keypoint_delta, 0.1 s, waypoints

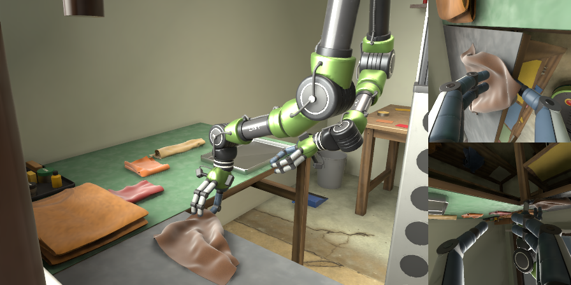R 194 429 1125, -87 50 -1, 1 0 -100, 40, tips 0 -29 146, 12 28 147, -12 28 147. L -39 513 950, -44 69 -58, 42 73 55, 35, tips 0 27 146, 12 -25 147, -12 -25 147. Base. Camera 534, 0 30 95, 100 1 0

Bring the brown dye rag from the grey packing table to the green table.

R499499499502502496501502505t500500500i500500500m500500500 L503503502495492494503506504t500495500i500506500m500506500 B500500500
